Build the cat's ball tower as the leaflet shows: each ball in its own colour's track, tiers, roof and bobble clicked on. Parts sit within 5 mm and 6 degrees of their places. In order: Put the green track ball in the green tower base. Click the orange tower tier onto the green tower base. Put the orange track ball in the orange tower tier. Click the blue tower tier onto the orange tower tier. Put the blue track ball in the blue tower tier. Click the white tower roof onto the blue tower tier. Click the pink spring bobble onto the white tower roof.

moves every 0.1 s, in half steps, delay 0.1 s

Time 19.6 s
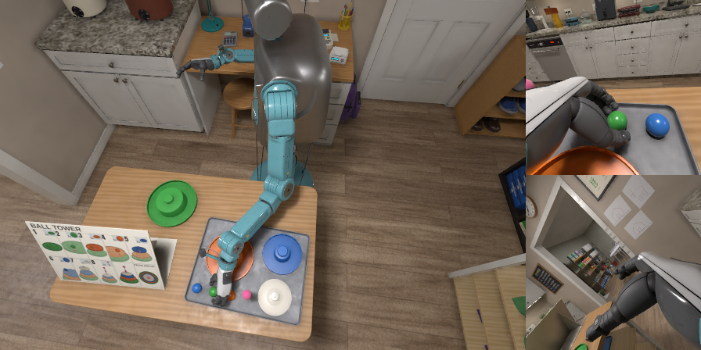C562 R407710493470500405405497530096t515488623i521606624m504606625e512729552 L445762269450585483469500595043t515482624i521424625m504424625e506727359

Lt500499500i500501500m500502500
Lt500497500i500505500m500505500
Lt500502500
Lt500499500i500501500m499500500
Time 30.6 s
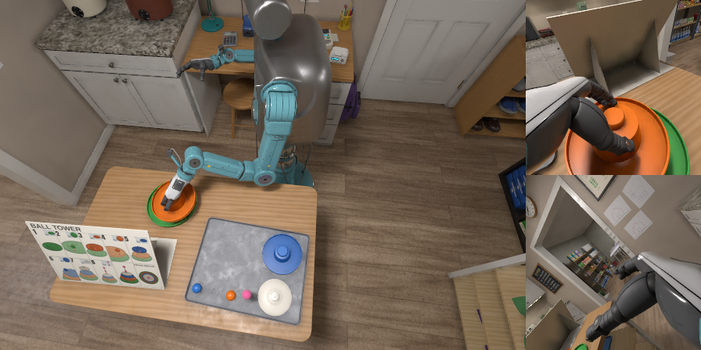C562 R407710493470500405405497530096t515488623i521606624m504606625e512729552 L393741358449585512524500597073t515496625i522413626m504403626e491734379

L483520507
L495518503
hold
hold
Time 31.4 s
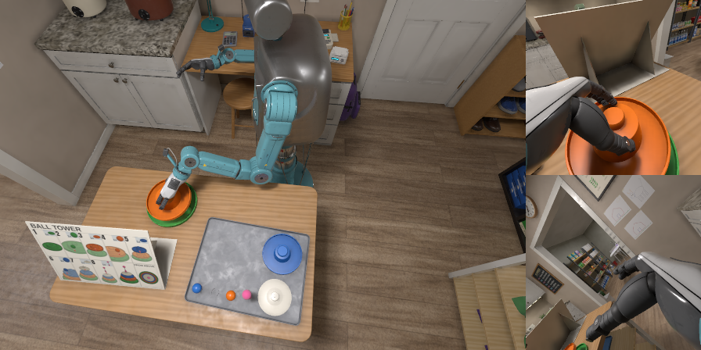C562 R407710493470500405405497530096t515488623i521606624m504606625e512729552 L390742359448584512524502597073t515496625i522413626m504403626e488734380

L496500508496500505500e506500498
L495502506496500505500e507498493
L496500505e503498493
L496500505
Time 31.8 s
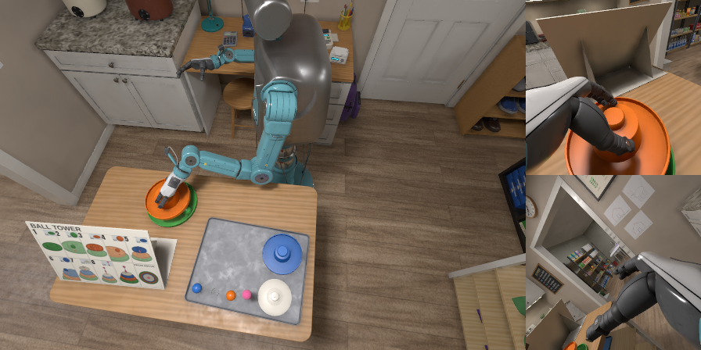C562 R407710493470500405405497530096t515488623i521606624m504606625e512729552 L389742360445583510524505597073t515496625i522413626m504403626e489734380

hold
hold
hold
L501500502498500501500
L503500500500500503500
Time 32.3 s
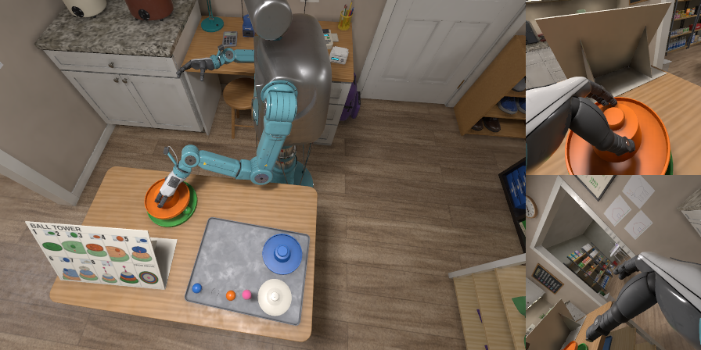C562 R407710493470500405405497530096t515488623i521606624m504606625e512729552 L388742361445583510524505597073t515496625i522413626m504403626e488733380

L503502500
L502506499
L500510500
L500512500
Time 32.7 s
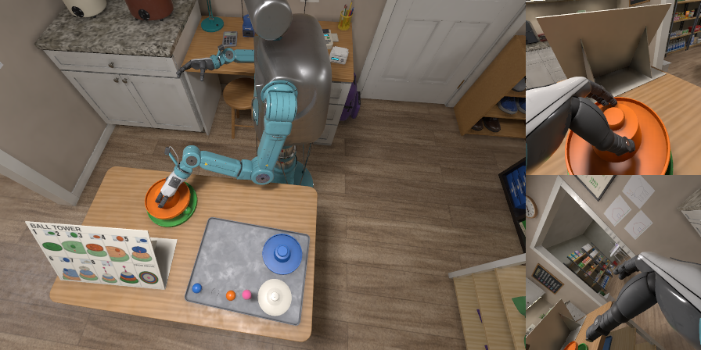C562 R407710493470500405405497530096t515488623i521606624m504606625e512729552 L388743361444582510524505597073t515496625i522413626m504403626e489734380

L501512502
L503512500i498505500m502511500
L500512500
L500512500
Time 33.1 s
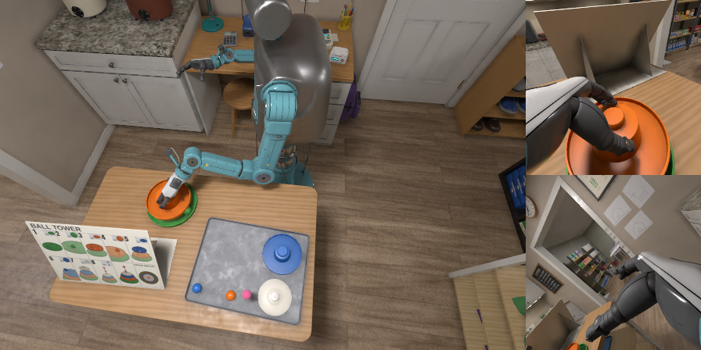C562 R407710493470500405405497530096t515488623i521606624m504606625e512729552 L389745361444582509524505597073t515496625i522413626m504403626e490734381

L500516500500500500500
L500520500
L500524500
L500528500
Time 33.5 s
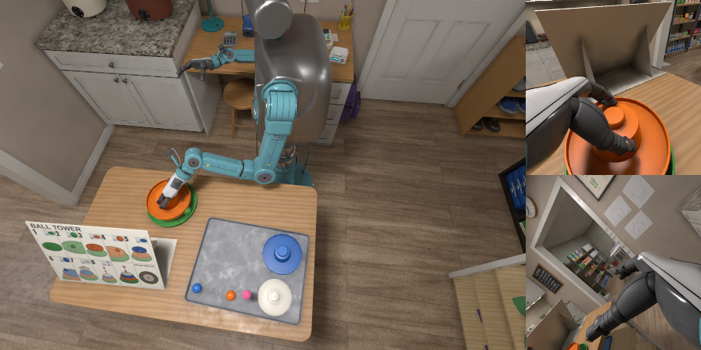C562 R408710493470500405405497530096t515488623i521606624m504606625e512729552 L389746361442581509524506597073t516496625i522413626m505403626e491734381

L498532501
L498536501t499484500i499507500m499509500
L498540501
L498544501
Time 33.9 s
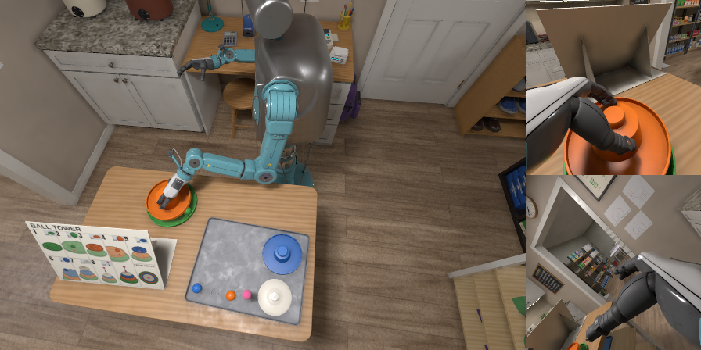C562 R408710493470500405405497530096t515488623i521606624m504606625e512729552 L389747361441580509524507597073t517496625i523413626m505403625e492735381

L496502498500500497500t498486500i498506500m499509500
L496500501504500495500
L494504499
hold
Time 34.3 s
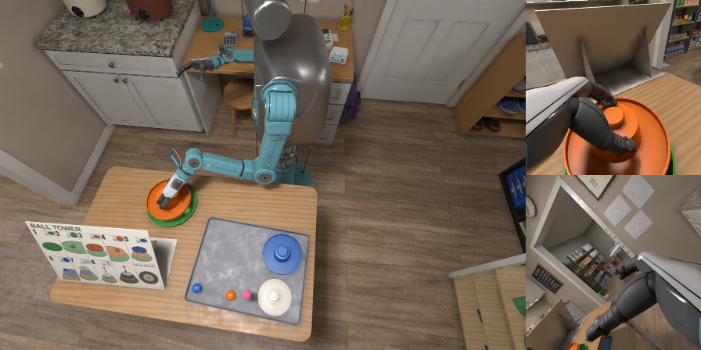C562 R407710493470500405405497530096t515488623i521606624m504606625e512729552 L388746361442581509524507597073t516496625i522414626m503403625e492735381

hold
Lt501486500i499505500m501508500
L500506500502500496500t501490500i499503500m501505500
L500506503t500497500i500501500m500502500
L498504501t500501500i500499500m499500500
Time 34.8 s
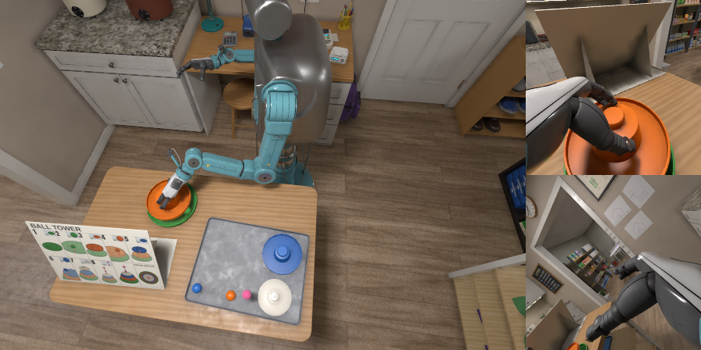C562 R407710493470500405405497530096t515488623i521606624m504606625e512729552 L388746361442581509524507597073t516496625i522413626m504403625e491735381

L500502500t500502500i500499500m500499500
L500498500t500502500i500498500m500499500
L504480499t500502500i500497500m500498500
L512460496502496499500t500506500i500490500m500494500
